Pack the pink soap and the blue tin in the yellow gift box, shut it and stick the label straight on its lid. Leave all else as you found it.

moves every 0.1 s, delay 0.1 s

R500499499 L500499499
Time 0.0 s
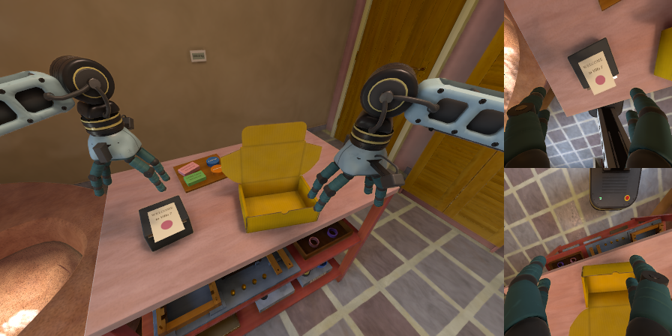C536 R547575325500600500401500489112t519434631i519566631m481566631r481434631e607534279 L429574334500600500599500511112t519566631i519434631m481434631r481566631e390532269 E494537

B501501495
B503503483
R500500499 L500500499 B506505468
B509507453
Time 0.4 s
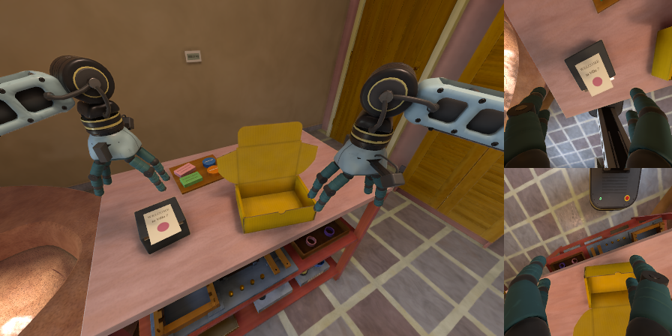C536 R547575325500600500401500489112t519434631i519566631m481566631r481434631e607534279 L429574334500600500599500511112t519566631i519434631m481434631r481566631e390532269 E494537

B511509442
B512510434
B513510432
B513510433
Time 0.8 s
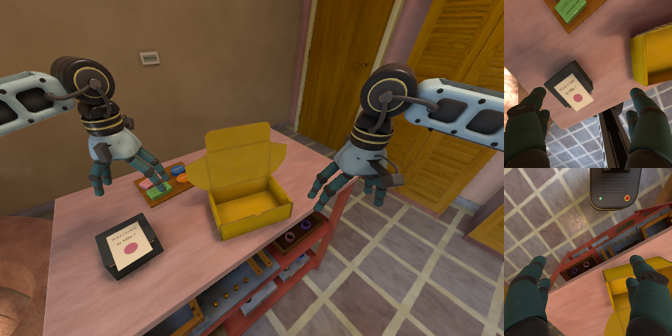C536 R547575325500600500401500489112t519434631i519566631m481566631r481434631e607534279 L429574334500600500599500511112t519566631i519434631m481434631r481566631e390532269 E494537

B511510439
B509508448
B507506461
B505504476
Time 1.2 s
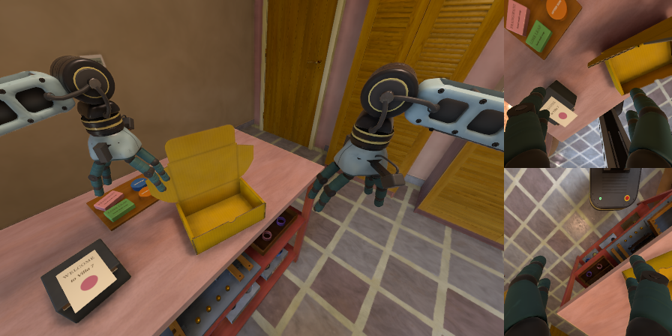C536 R547575324500600500401500489112t519434631i519566631m481566631r481434631e607534278 L429574334500600500599500511112t519566631i519434631m481434631r481566631e390532269 E494537

hold
hold
hold
hold
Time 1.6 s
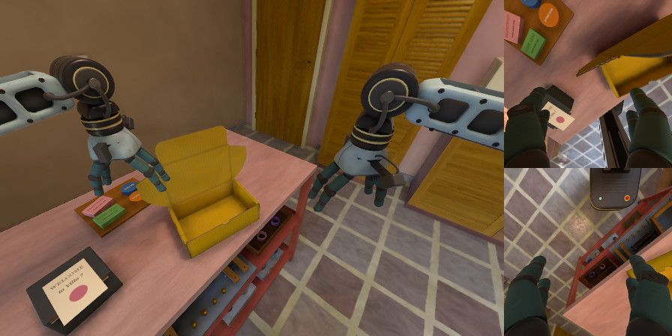C536 R547575324500600500401500489112t519434631i519566631m481566631r481434631e607534278 L429574334500600500599500511112t519566631i519434631m481434631r481566631e390532269 E494537

hold
hold
E512503
E535510
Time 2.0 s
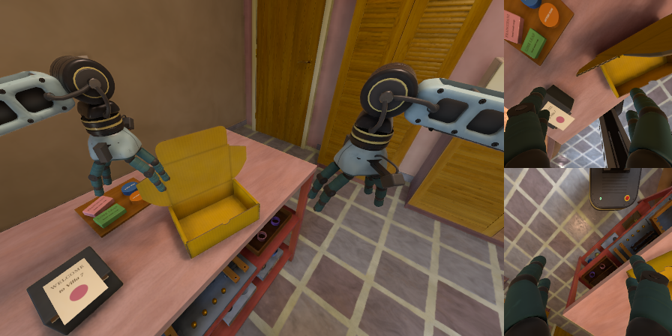C536 R548575324500600500400500490112t519434631i519566631m481566631r481434631e607533277 L430574335500600500600500510112t519566631i519434631m481434631r481566631e391532270 E494537

E557516
E562518
E546513
hold
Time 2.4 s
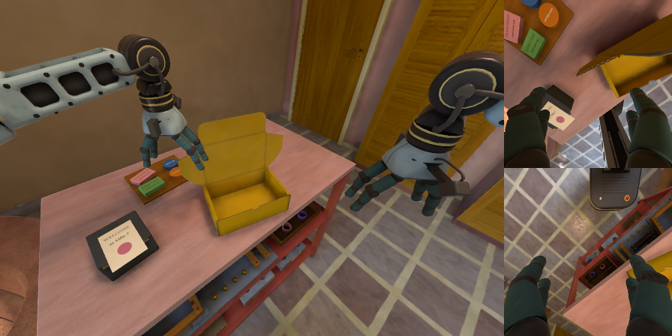C540 R568574310500600500401500513112t519434631i519566631m481566631r481434631e615532251 L456573348500600500599500487112t519566631i519434631m481434631r481566631e403531294 E508540

hold
hold
hold
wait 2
L492497504499490497500t500495500i500505500m500505500r500495500
